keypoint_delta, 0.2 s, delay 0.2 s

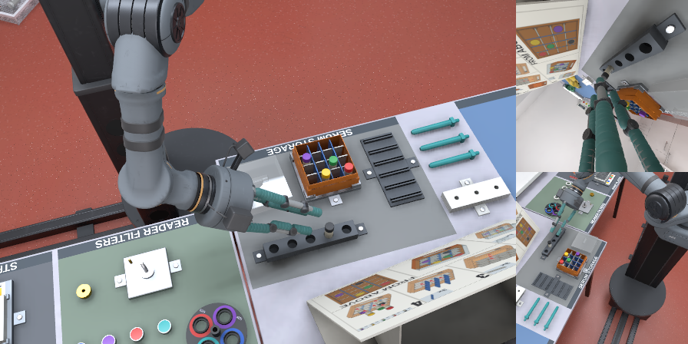R 36 827 436, 81 58 7, -57 82 -5, 30. Camera 924, -5 84 54, 100 6 0

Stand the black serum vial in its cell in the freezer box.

R512504502500501498500501498
